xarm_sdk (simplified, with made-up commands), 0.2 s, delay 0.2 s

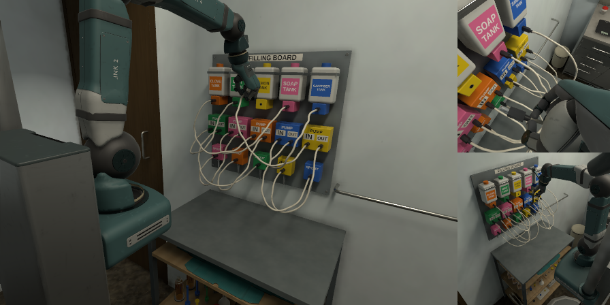R 543 -49 528, 41 54 -73, 9 -83 -56, 0, tips 18 36 106, 19 51 108, 7 45 63. Base. Camera -251 -489 591, 82 50 -28, 53 -85 3
arm.set_servo_cartesian([542.6, -48.7, 527.5, -142.8, -22.7, -10.3])
arm.set_gripper_position(0)
arm.move_thumb(18.1, 35.7, 105.9)
arm.move_index(19.1, 51.4, 107.9)
arm.move_middle(6.8, 44.8, 62.9)
base.move(0.0, 0.0, 0.0)

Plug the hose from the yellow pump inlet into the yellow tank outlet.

arm.set_servo_cartesian([627.3, -47.2, 489.7, -142.3, -15.4, -10.8])
arm.set_gripper_position(3)
arm.move_thumb(19.5, 50.9, 97.6)
arm.move_index(22.7, 36.9, 97.5)
arm.move_middle(6.8, 44.8, 62.8)
